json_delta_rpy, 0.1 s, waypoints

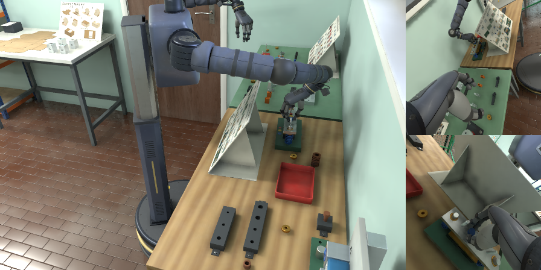R 510 -164 913, -3 2 -100, -99 12 3, 12, tips 15 33 124, 24 59 126, 6 61 125, -10 43 56, -22 42 51. L 418 399 1093, 0 0 -100, -33 94 0, 57, tips 15 -11 124, 24 -82 125, 6 -83 126, -10 -40 66, -21 -40 59. Base. Camera -6 -1329 1672, 9 82 -56, 99 -13 -4

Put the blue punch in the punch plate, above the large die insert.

{"right": {"position": {"x": 0.0, "y": 0.2, "z": -3.2}, "rotation": {"roll": 0.0, "pitch": -0.1, "yaw": 0.1}, "grip": 0.00, "thumb": {"thumb_x": 2.3, "thumb_y": 11.1, "thumb_z": -3.1}, "index": {"index_x": -1.2, "index_y": -5.2, "index_z": -1.7}, "middle": {"middle_x": -0.2, "middle_y": -4.7, "middle_z": -1.9}, "ring": {"ring_x": -0.1, "ring_y": 0.3, "ring_z": -0.3}, "little": {"little_x": 0.6, "little_y": -0.8, "little_z": 0.3}}, "left": {"position": {"x": -0.5, "y": -0.1, "z": 0.1}, "thumb": {"thumb_x": -0.1, "thumb_y": -0.3, "thumb_z": 0.0}, "index": {"index_x": 0.0, "index_y": -0.2, "index_z": 0.0}, "middle": {"middle_x": -0.1, "middle_y": -0.3, "middle_z": 0.0}, "ring": {"ring_x": -0.1, "ring_y": -1.1, "ring_z": -1.3}, "little": {"little_x": 0.2, "little_y": 0.0, "little_z": 0.1}}}
